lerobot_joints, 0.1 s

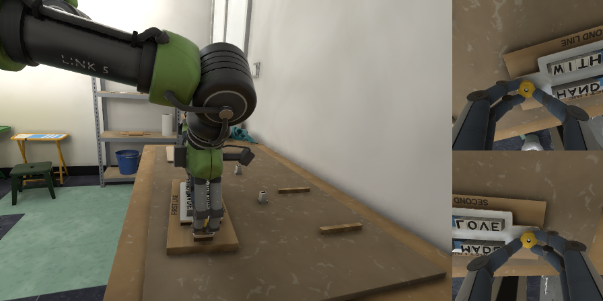R joints -3 0 79 40 -83 82, 444 -134 858, 0 -1 -100, 8 -100 1, 14, tips 0 -17 144, 12 18 146, -12 11 144. L joints -10 8 70 37 -90 70, 463 91 857, 1 2 -100, -44 -90 -2, 13, tips 0 16 143, 12 -19 145, -12 -10 144. Torso joints 814. Base. Camera 379 -472 1080, 28 92 -27, 96 -27 7
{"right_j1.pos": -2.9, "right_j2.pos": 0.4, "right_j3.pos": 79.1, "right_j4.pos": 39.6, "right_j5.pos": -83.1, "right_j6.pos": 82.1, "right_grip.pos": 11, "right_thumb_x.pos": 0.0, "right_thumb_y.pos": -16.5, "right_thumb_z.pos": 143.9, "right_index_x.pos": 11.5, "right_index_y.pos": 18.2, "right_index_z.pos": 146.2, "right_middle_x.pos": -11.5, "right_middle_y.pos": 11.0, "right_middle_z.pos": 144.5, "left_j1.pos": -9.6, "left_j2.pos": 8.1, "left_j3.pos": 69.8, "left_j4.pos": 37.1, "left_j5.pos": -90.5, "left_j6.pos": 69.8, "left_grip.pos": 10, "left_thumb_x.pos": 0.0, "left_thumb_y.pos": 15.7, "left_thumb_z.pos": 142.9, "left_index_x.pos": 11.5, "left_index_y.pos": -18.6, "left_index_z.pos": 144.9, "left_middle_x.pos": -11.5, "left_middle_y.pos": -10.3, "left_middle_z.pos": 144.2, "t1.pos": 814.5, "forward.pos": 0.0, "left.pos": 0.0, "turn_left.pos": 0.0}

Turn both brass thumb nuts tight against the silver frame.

{"right_j1.pos": -2.8, "right_j2.pos": 0.5, "right_j3.pos": 79.0, "right_j4.pos": 39.6, "right_j5.pos": -83.5, "right_j6.pos": 81.5, "right_grip.pos": 0, "right_thumb_x.pos": 0.0, "right_thumb_y.pos": -4.5, "right_thumb_z.pos": 139.4, "right_index_x.pos": 11.5, "right_index_y.pos": 7.2, "right_index_z.pos": 143.2, "right_middle_x.pos": -11.5, "right_middle_y.pos": 5.0, "right_middle_z.pos": 142.5, "left_j1.pos": -9.6, "left_j2.pos": 8.1, "left_j3.pos": 69.7, "left_j4.pos": 37.1, "left_j5.pos": -90.5, "left_j6.pos": 69.9, "left_grip.pos": 0, "left_thumb_x.pos": 0.0, "left_thumb_y.pos": 6.7, "left_thumb_z.pos": 139.9, "left_index_x.pos": 11.5, "left_index_y.pos": -5.2, "left_index_z.pos": 139.4, "left_middle_x.pos": -11.5, "left_middle_y.pos": -9.3, "left_middle_z.pos": 144.7, "t1.pos": 814.3, "forward.pos": 0.0, "left.pos": -0.1, "turn_left.pos": 0.0}
